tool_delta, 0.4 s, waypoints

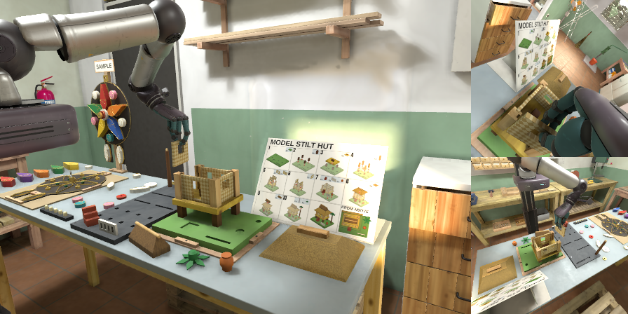R -197 198 1090, 6 100 -3, 93 -6 -37, 4, tips 15 36 124, 23 55 125, 6 55 125, -10 42 56, -22 41 51. Base. Camera 455, -1 23 97, 100 4 0

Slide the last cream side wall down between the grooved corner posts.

R493534506499499524496t501511497i499495498m500495498r500500501l500500500 B499500500
